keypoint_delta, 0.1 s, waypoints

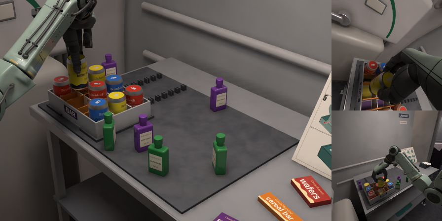R -245 510 1187, 0 100 0, -20 0 98, 45, tips 19 22 149, 31 86 150, 8 87 150, -13 52 67. Camera 1556, 0 49 87, 100 1 0

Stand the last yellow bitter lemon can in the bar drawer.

R497513498498500515503500487t501516497i499492499m500492498r500499501
